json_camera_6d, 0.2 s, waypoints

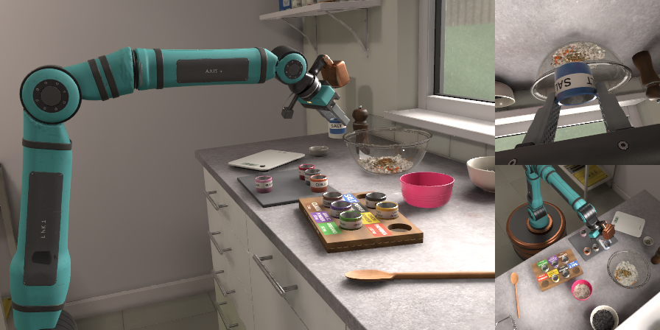R 244 -123 1339, 66 56 51, -50 -18 85, 44. Camera 410, -7 -97 -25
{"arm": {"position": [0.244, -0.123, 1.339], "rotation": [-0.559, 0.812, -0.165, -0.504, -0.176, 0.845], "gripper": 0.044}}

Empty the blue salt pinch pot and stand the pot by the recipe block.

{"arm": {"position": [0.296, -0.142, 1.376], "rotation": [-0.521, 0.827, -0.211, -0.577, -0.159, 0.801], "gripper": 0.036}}
